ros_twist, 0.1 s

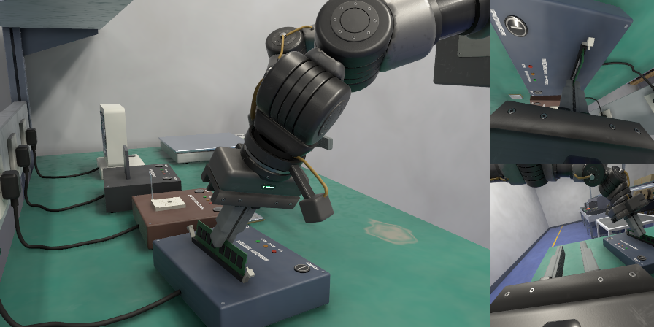R 550 2 150, -1 100 0, 100 1 0, 30. L 779 167 79, 28 -45 -85, 96 16 23, 2. Camera 945 666 294, -36 -91 -23, -93 37 -1

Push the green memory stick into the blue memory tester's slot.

right_twist: {linear: {x: 0.000, y: 0.000, z: 0.000}, angular: {x: 0.00, y: 0.00, z: 0.00}}
right_gripper: {position: 0.030}
left_twist: {linear: {x: 0.001, y: -0.002, z: 0.067}, angular: {x: 0.00, y: 0.00, z: 0.00}}
left_gripper: {position: 0.000}
